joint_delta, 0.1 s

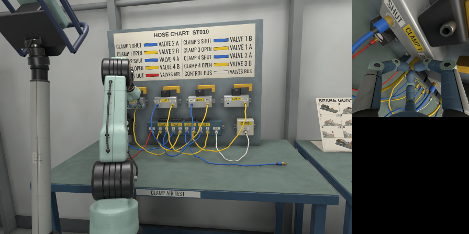R joints -18 15 73 -25 44 93, 653 132 258, 67 -5 -74, 29 -90 32, 10, tips 0 -12 132, 14 8 130, -10 6 132. Torso joints 151. Base. Camera -699 -310 463, 97 16 -19, 16 -99 -4

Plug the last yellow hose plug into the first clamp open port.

R503507494503500497490t500506497i498498498m510495494 B500500500
